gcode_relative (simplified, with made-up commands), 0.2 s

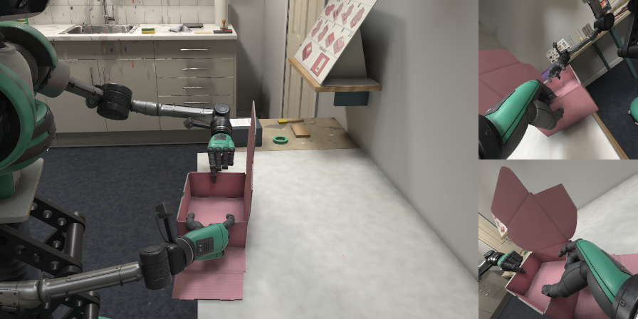R 448 -151 875, 20 95 -22, 98 -21 0, 48, tips 22 3 125, 16 90 125, 6 43 72, -10 41 64, -21 39 58. L 508 63 860, -14 -47 -87, 24 84 -49, 0, tips 16 -44 120, 16 -62 124, 7 -45 63, -10 -43 56, -22 -42 51. Base. Camera 279 -937 1415, 26 86 -43, 96 -28 1

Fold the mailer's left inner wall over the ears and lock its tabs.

T1 G91 G1 X0.0 Y0.0 Z0.0 A0.0 B0.0 C0.0 S49.3
T2 G91 G1 X0.0 Y0.4 Z-0.6 A0.4 B-0.2 C0.1 S0.1
T2 M100 (thumb) -1.0 4.1 4.1
T2 M100 (index) -1.1 -3.1 4.1
